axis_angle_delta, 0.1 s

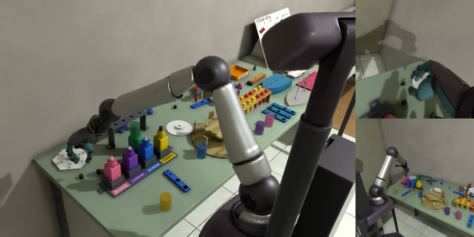R 629 201 86, 0 -1 -100, 81 58 -1, 23, tips 15 28 124, 23 65 125, 6 65 125, -10 40 66, -21 39 59. Base. Camera -188 667 880, 53 -63 -56, -74 -67 5

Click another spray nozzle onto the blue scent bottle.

position: 0.3 0.8 -4.1; rotation: 0.11 0.07 0.99 4.3; thumb: 0.0 0.0 0.0; index: 0.0 0.0 0.0; middle: 0.0 0.0 0.0; ring: 0.0 0.0 0.0; little: 0.0 0.0 0.0
base: 0.0 0.0 0.0
